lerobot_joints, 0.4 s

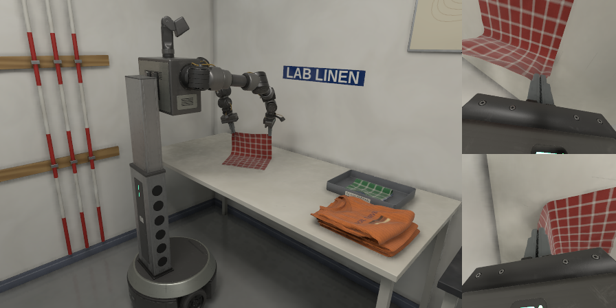R joints 86 6 -122 48 -45 16 21, 709 -128 180, 21 19 -96, -83 -49 -28, 2. L joints 95 8 -131 92 -42 -13 -155, 572 90 176, 28 -10 -95, -50 83 -23, 1. Torso joints 902. Base. Camera -797 -1552 736, 60 73 -32, 77 -63 1
{"right_j1.pos": 85.9, "right_j2.pos": 6.2, "right_j3.pos": -122.2, "right_j4.pos": 47.6, "right_j5.pos": -45.2, "right_j6.pos": 15.8, "right_j7.pos": 21.1, "right_grip.pos": 2, "left_j1.pos": 94.8, "left_j2.pos": 8.4, "left_j3.pos": -130.6, "left_j4.pos": 92.4, "left_j5.pos": -42.5, "left_j6.pos": -12.5, "left_j7.pos": -154.9, "left_grip.pos": 1, "t1.pos": 902.4, "forward.pos": 0.0, "left.pos": 0.0, "turn_left.pos": 0.0}

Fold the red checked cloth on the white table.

{"right_j1.pos": 85.3, "right_j2.pos": 9.7, "right_j3.pos": -120.9, "right_j4.pos": 53.2, "right_j5.pos": -43.0, "right_j6.pos": 11.5, "right_j7.pos": 21.3, "right_grip.pos": 0, "left_j1.pos": 95.2, "left_j2.pos": 4.9, "left_j3.pos": -133.7, "left_j4.pos": 92.2, "left_j5.pos": -42.0, "left_j6.pos": -11.6, "left_j7.pos": -165.7, "left_grip.pos": 0, "t1.pos": 902.4, "forward.pos": 0.0, "left.pos": 0.0, "turn_left.pos": 0.0}
